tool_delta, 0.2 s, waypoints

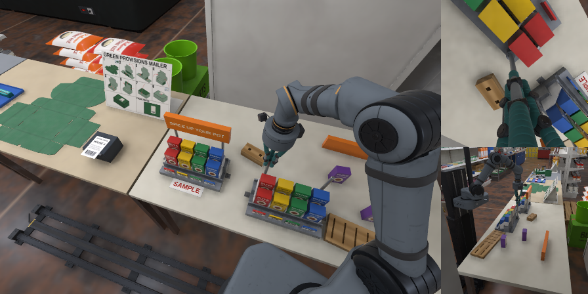R 181 623 387, 0 100 0, -32 0 -95, 11. Base. Camera 816, 0 81 59, 100 0 0

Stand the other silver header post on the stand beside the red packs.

R500500504500500500497 B500500500
